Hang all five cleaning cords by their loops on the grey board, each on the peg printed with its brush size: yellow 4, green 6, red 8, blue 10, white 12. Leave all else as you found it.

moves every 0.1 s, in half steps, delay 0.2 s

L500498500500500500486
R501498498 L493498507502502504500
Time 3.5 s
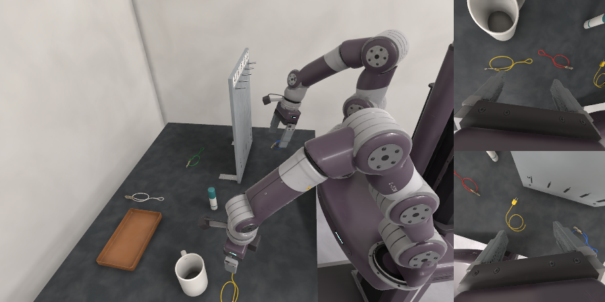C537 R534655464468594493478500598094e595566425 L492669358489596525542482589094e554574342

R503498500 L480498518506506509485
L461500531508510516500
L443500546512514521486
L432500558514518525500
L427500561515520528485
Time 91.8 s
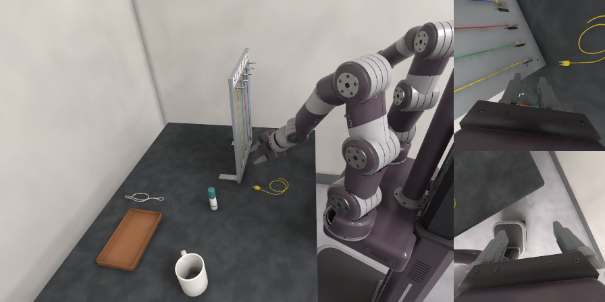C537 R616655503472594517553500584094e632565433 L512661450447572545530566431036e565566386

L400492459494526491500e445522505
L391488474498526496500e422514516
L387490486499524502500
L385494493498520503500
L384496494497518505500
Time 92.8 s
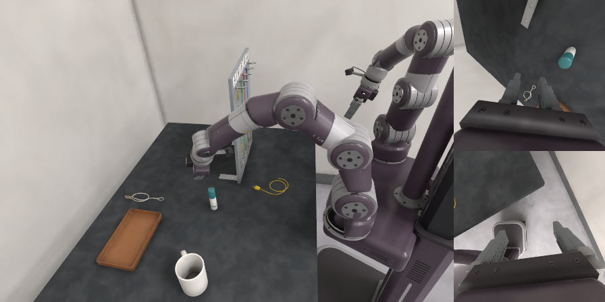C537 R616655503472594517553500584094e632564434 L460662435475585547503549413036e530581389

L395542521480514515500
L403550520475508522500
L411558515472504526500
L423558509472500529500
L438556505473496532500
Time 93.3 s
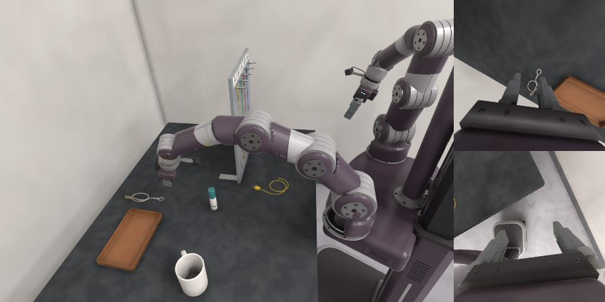C537 R616655503472594517554500584094e632564434 L429673439472589536485532407036e508601396

L454550502479498534500
L469542503483500535500
L480534503486502530500
L489526505490502525500
L495514504496502517500
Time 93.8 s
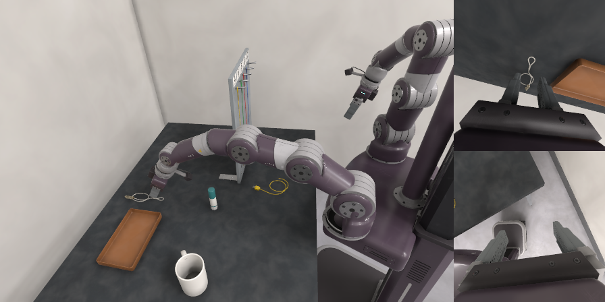C537 R616655503472594517554500584094e632564434 L415687439452586518480509402036e504615404

L499504504499502509500
L500500503
hold
hold
hold
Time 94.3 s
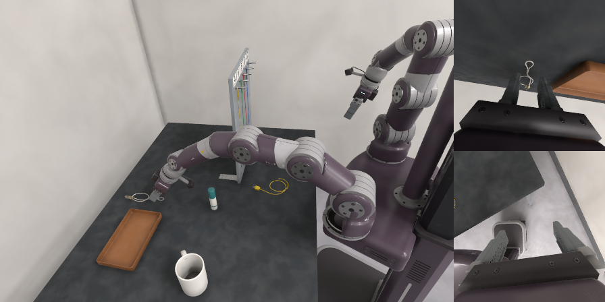C537 R616655503472594517554500584094e632564434 L412692440440579514478500402036e505617406

hold
hold
L504496501
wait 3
L500498500500500500484
L499500502500498503500
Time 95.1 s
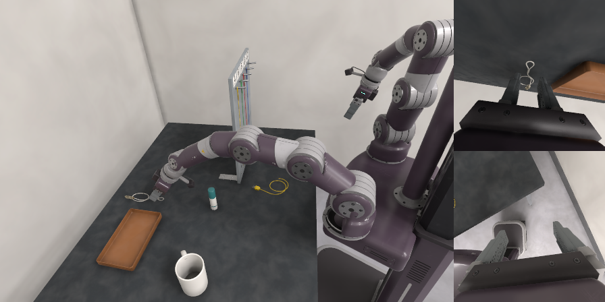C537 R616655503472594517554500584094e632564434 L413692440439578514478500402036e505617406

L498504503
L498506506
L497506505500498500500
L497506505
L497506505499498502500
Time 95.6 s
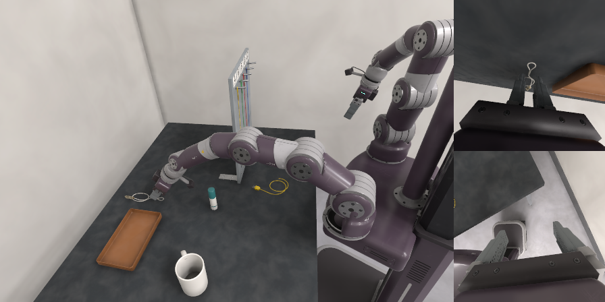C537 R616655503472594517554500584094e632564434 L412693442439578513479500402020e505619406

L496504502
L494502501
L494502501
L494502501
L494500501
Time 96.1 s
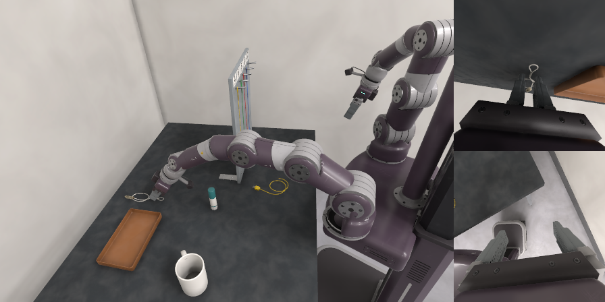C537 R616655503472594517554500584094e632564434 L410695442438578512480500402020e504622408

L496500499
L496500499
L494500501
L494502501
L496502499
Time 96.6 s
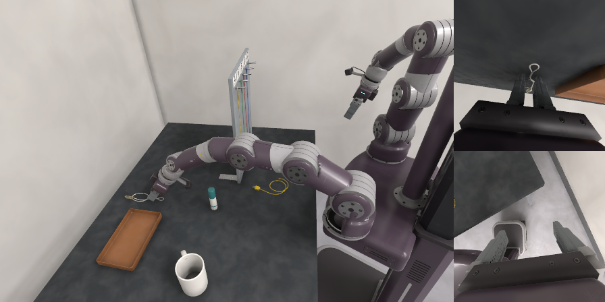C537 R616655503472594517554500584094e632564434 L409696443438577512480500402020e503624408

L496500499
L494500501
L494502501
L494504501
L493504500
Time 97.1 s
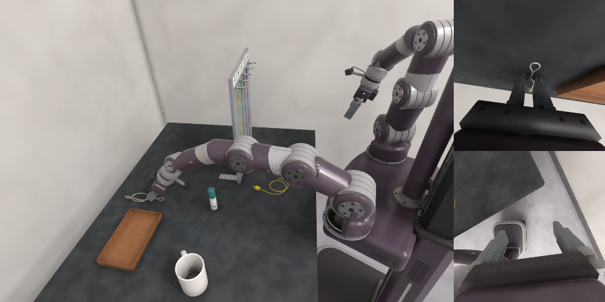C537 R616655503472594517554500584094e632564434 L407696443438577512480500402020e502627408

L493506500
L501500498
hold
hold
hold
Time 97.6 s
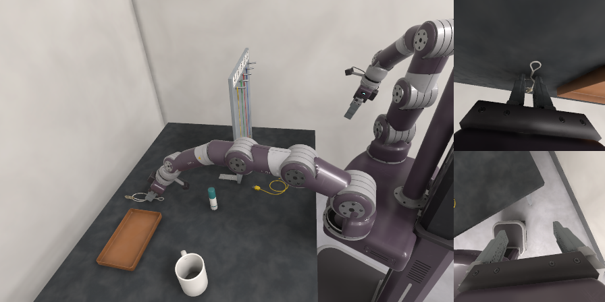C537 R616655503472594517554500584094e632564434 L406696443438577512480500402020e501628408

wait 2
L503502500500500500486
hold
L502502497
hold
L502502497501498498497
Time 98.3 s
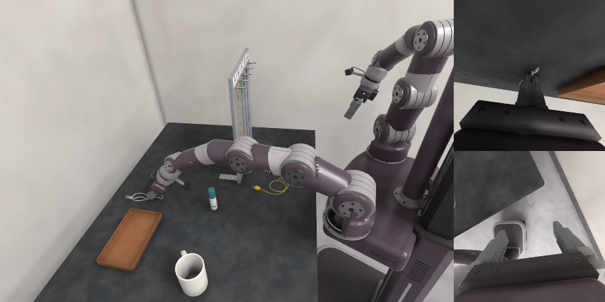C537 R616655503472594517554500584094e632564434 L407696443438577513480500402003e501628408

hold
L502502497500500500505
hold
L502502497498500499497
hold
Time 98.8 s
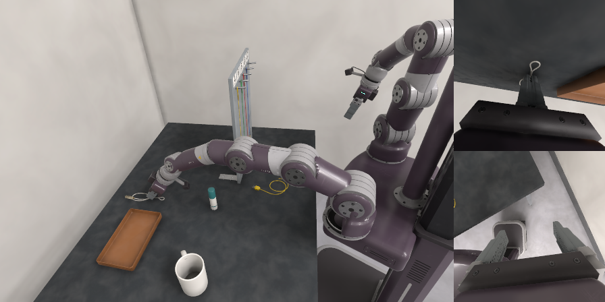C537 R616655503472594517554500584094e632564434 L407696443438577513481501402003e501627408

L501502498500500500504
L501502498500500500500
hold
hold
L515494496
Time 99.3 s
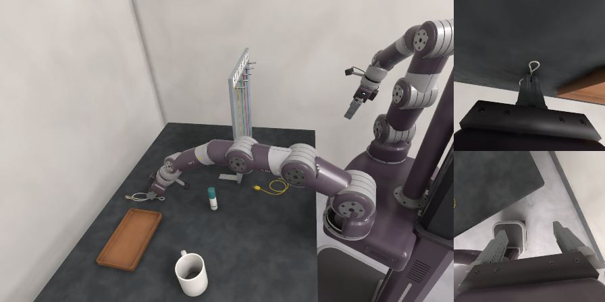C537 R616655503472594517554500584094e632564434 L407696443438577513480500402002e501628408

L526488494
L533482494
L533478494500500500534
L531480495
L524484497
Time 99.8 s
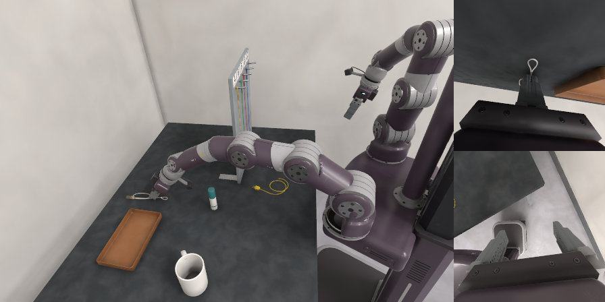C537 R616655503472594517554500584094e632564434 L411695442438577513480500402002e504622407

L516490499
L508494499
hold
hold
hold
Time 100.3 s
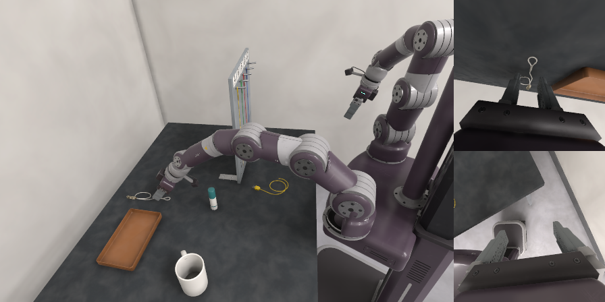C537 R616655503472594517554500584094e632564434 L416692441438577513480500402036e507615407

L503500500500498500484
L506504499
L508506499498496499500
L508508499
L508508499500496500500
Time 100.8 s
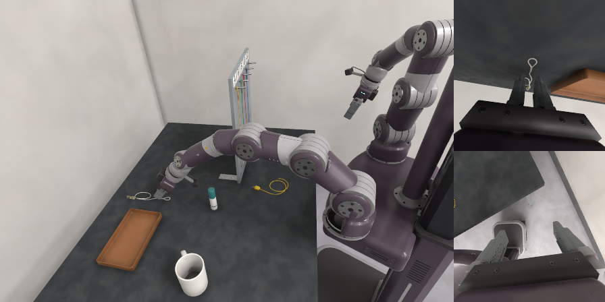C537 R616655503472594517554500584094e632564434 L416693441438577512482500402020e507616407

L506506499
L500504500500498500500
L496504499
L496502499
L496500499
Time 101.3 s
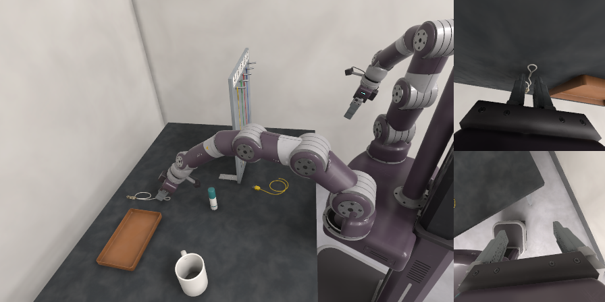C537 R616655503472594517554500584094e632564434 L417695441438578510484500401020e508617408

L494500501
L494502501
L494502501
L496502499
L496502499
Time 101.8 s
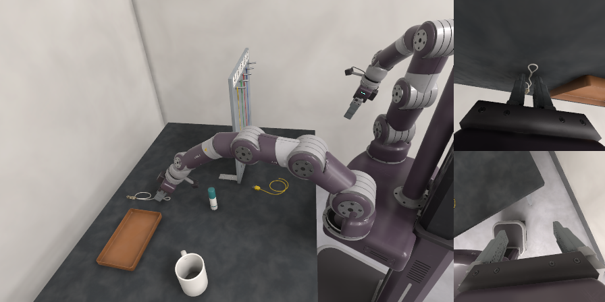C537 R616655503472594517554500584094e632564434 L415696442438578510484500401020e506619408

L496500499
L494502498
L493504500
L493504500
L501498498
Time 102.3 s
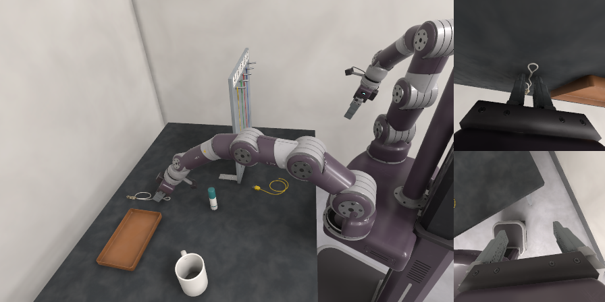C537 R616655503472594517554500584094e632564434 L414696442438578510484500401020e505621408

hold
L503500500
hold
hold
hold
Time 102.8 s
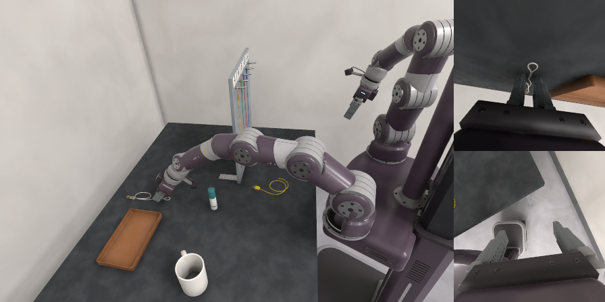C537 R616655503472594517554500584094e632564434 L414696442438578510484500401020e505620408

L503500500500500500486
hold
hold
L500500497498500499497
hold
L501500498500500500500
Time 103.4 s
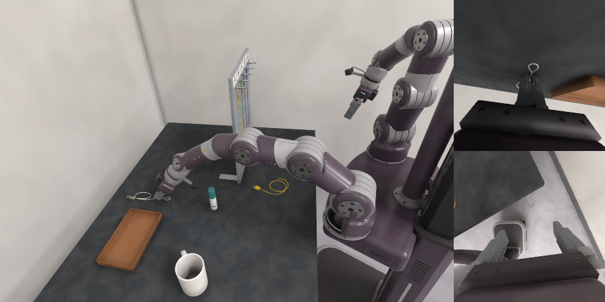C537 R616655503472594517554500584094e632564434 L414696442438578510484500401004e505620408

L501500498500500500509
hold
hold
hold
hold
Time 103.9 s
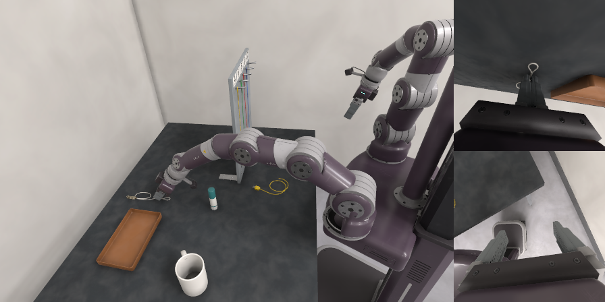C537 R616655503472594517554500584094e632564434 L414696442438578510484500401003e505621408

L501478498
L501450498
L502414501499502502500
L505394503498502503500
L507384505497504505500
L509384504494508505500
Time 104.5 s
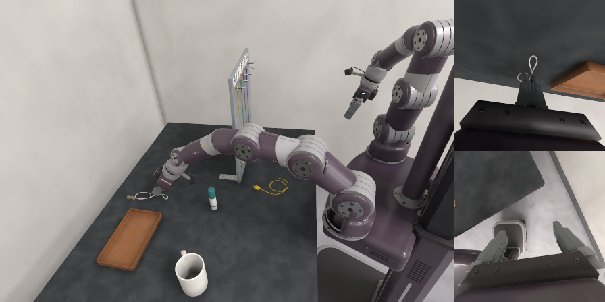C537 R616655503472594517554500584094e632564434 L414690442438578510484499401003e507615407

L512384504491510506500
L515384503491510506500
L519382504493510507500
L524384505494512508500
L528386505494514508500
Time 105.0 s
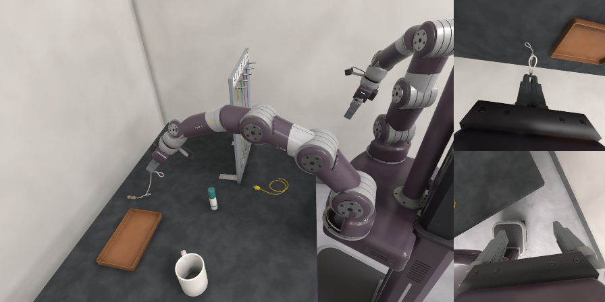C537 R616655503472594517554500584094e632564434 L416661443435575510478493403003e514599405

L533388506495516507500
L538388505495516507500
L542390503495518507500
L548392502496522509500
L554394504496524509500
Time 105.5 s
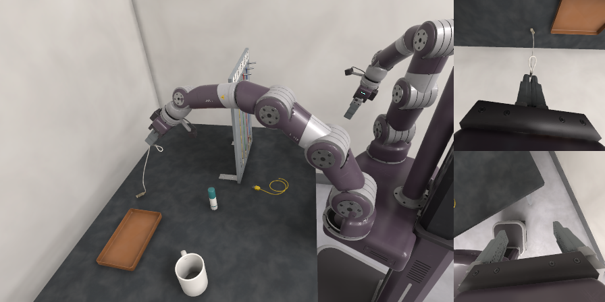C537 R616655503472594517554500584094e632564434 L423632444431571514467487406003e525586402

L561398504494526508500
L568402501494528508500
L576412497493532510500
L585422494490534510500
L591440489487534508500
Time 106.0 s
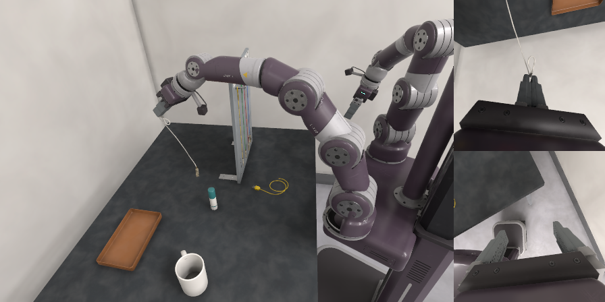C537 R616655503472595517554500584094e632564434 L438603444429565527448478417003e539574395

L595462486484534506500
L596488485480534503500
L596510482477534501500
L596532482476532500500
Re500502500 L594546485472530498500e561486465
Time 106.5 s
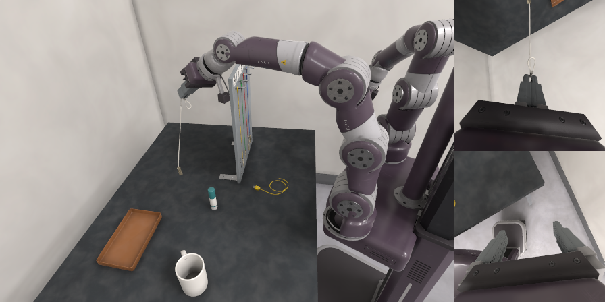C537 R616655503472594517554500584094e632564434 L461590441434564539429464439003e558566384

L593560490471530496500e552488471
L589568495469528495500e541494473
L585568501468526497500e532498476
L581566506470526498500e522500479
L574560513469526503500e513502482
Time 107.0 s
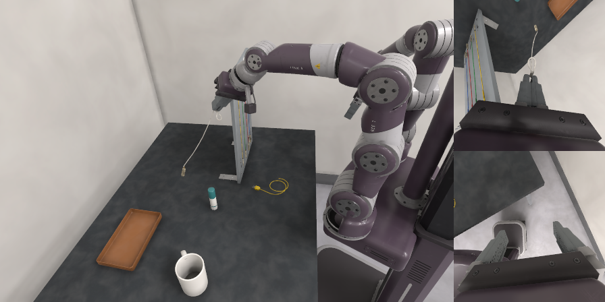C537 R616655503472594517554500584094e632564434 L485603437444573539417453470003e573563375

L568552518471526506500e503500485
L561540528472526512500
L553530535474526516500
L547520545479528519500
L542510552485528521500
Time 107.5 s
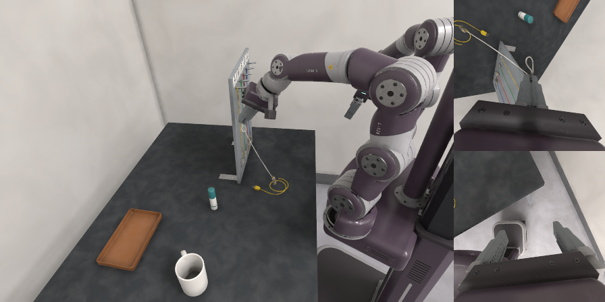C537 R616655503472594517554500584094e632564434 L504617441447580530417444502003e576563370

L537500558488528524500
L537492563492530526500
L536486567494530525500
L535482571496530527500
L534478573496530527500
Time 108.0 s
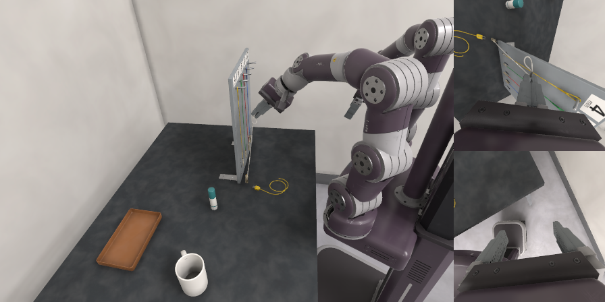C537 R616655503472594517554500584094e632564434 L515619455438572533435430530003e573563372

L533476575496530527500
L531472578497530525500
L530470580496530527500
L527468580496530529500
L523466582496528529500
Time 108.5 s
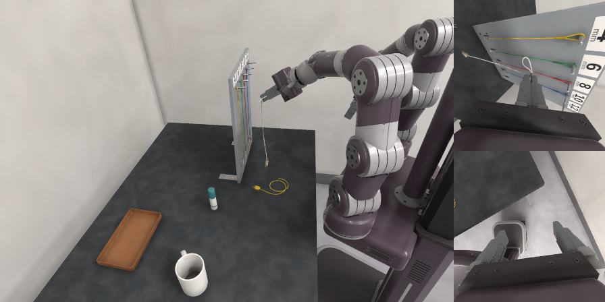C537 R616655503472594517554500584094e632564434 L524613474433558546462420547003e571564380

L517464583496526529500
L514462584497524532500
L508464579497520532500
L504466571498518530500
L500470559499514526500
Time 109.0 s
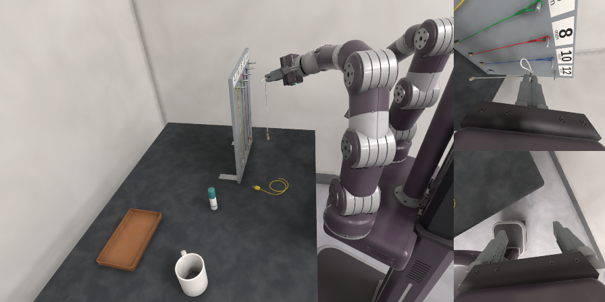C537 R616655503472594517554500584094e632564434 L531604495432543560496417555003e571565393

L499474550499510522500
L497478539499508519500
L497484532500506517500
L498488520500504510500
L498492510501502506500
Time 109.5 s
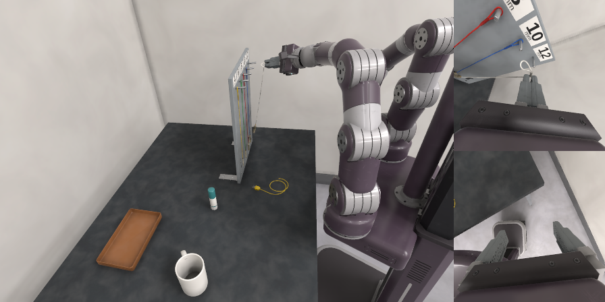C537 R616655503472594517554500584094e632564434 L532598510431530566519420557003e571569404

L499496502500502503500
L498498499
hold
hold
hold
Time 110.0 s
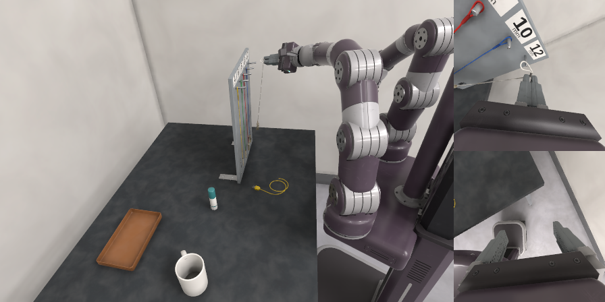C537 R616655503472594517554500584094e632564434 L531596514431525568526421556003e571569406

hold
L498500496
hold
L498500496
hold
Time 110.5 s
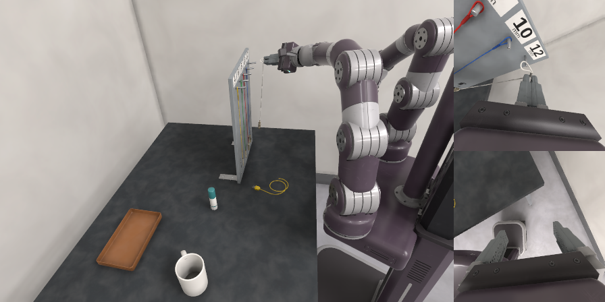C537 R616655503472594517554500584094e632564434 L531596514431525568526421556003e571569406

hold
hold
hold
hold
hold
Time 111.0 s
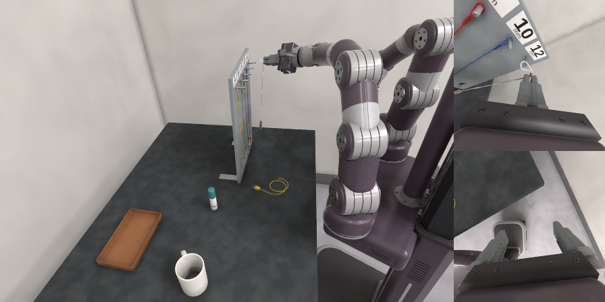C537 R616655503472594517554500584094e632564434 L531596514431525568526421556003e571569406

hold
hold
hold
hold
hold
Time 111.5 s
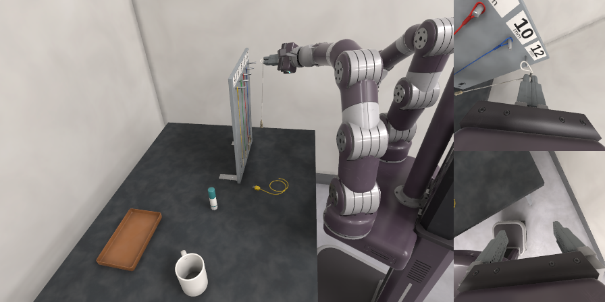C537 R616655503472594517554500584094e632564434 L531596514431525568526421556003e571569406

hold
hold
hold
hold
hold
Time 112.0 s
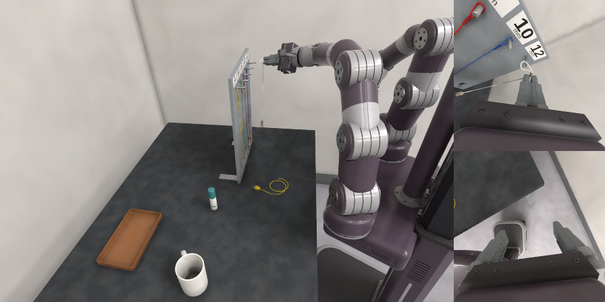C537 R616655503472594517554500584094e632564434 L531596514431525568526421556003e571569406

hold
hold
hold
hold
hold
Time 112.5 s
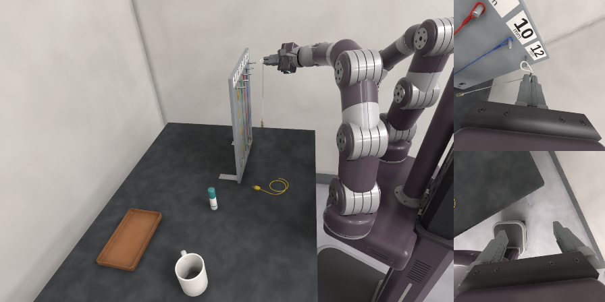C537 R616655503472594517554500584094e632564434 L531596514431525568526421556003e571569406

hold
hold
hold
hold
hold
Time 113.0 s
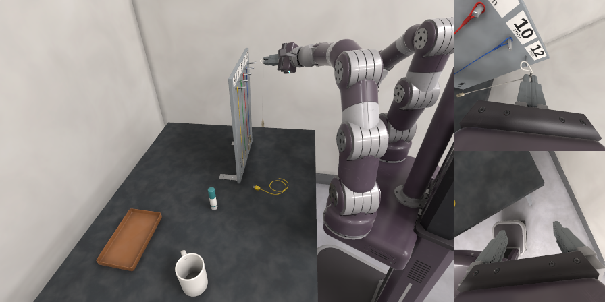C537 R616655503472594517554500584094e632564434 L531596514431525568526421556003e571569406

Re500518490 L498502510e499518509
L495504521
L488508528
L482506529
L481510523
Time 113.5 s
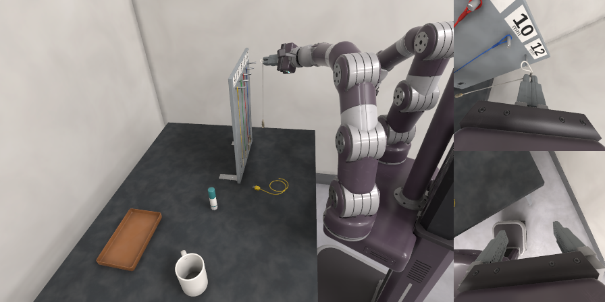C537 R616655503472594517554500584094e632566433 L531597515431526568526421556003e571572408

L487508515
L492506511
L490506510
L483506507
L478504504
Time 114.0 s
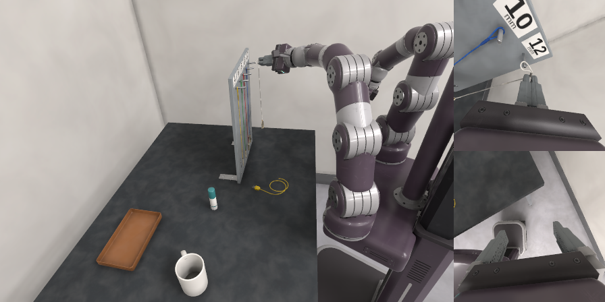C537 R616655503472594517554500584094e632566433 L527599522431526568526421556003e570575414

L477502501
L481500496
L488498496
hold
L500498497
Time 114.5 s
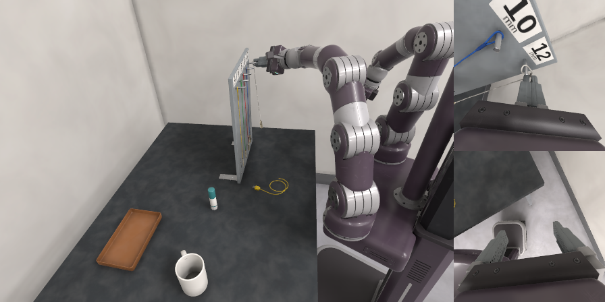C537 R616655503472594517554501584094e632566433 L522601524431526568526421556003e568576416

hold
hold
hold
hold
hold
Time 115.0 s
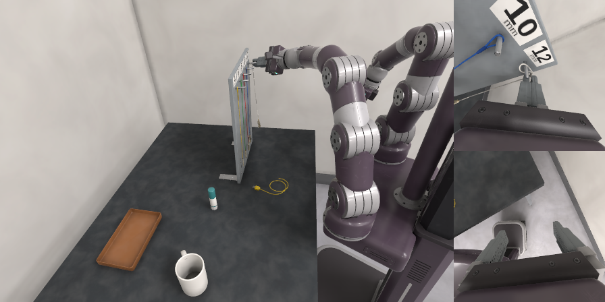C537 R616655503472594517554501584094e632566433 L521601524431525568526421556003e567576416

hold
hold
hold
hold
hold
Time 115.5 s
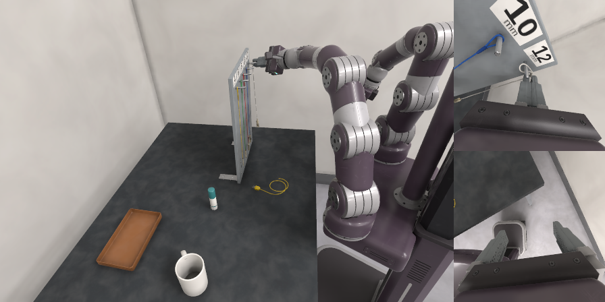C537 R616655503472594517554500584094e632566433 L521601524431525568526421556003e567576416

hold
hold
hold
hold
hold
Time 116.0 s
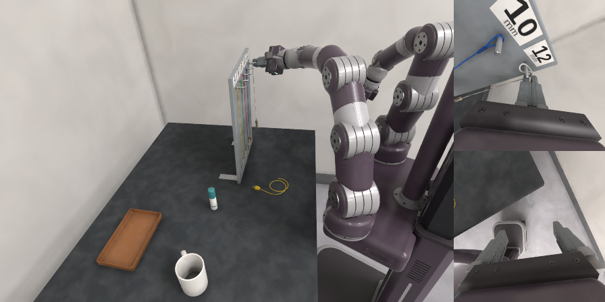C537 R616655503472594517554500584094e632566433 L521601524431525568526421556003e567576416

hold
hold
hold
hold
hold
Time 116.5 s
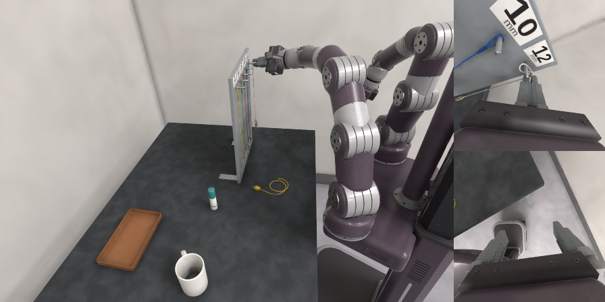C537 R616655503472594517554500584094e632566433 L521601524431525568526421556003e567576416

hold
hold
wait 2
L500498497500500500511
hold
hold
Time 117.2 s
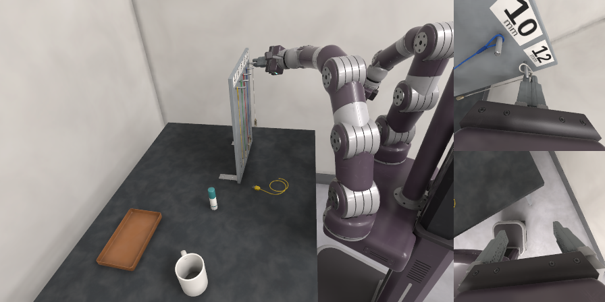C537 R616655503472594517554500584094e632566433 L521601524431525568526421556003e567576416

hold
L500506497
L501516496
L502530487
L502542477
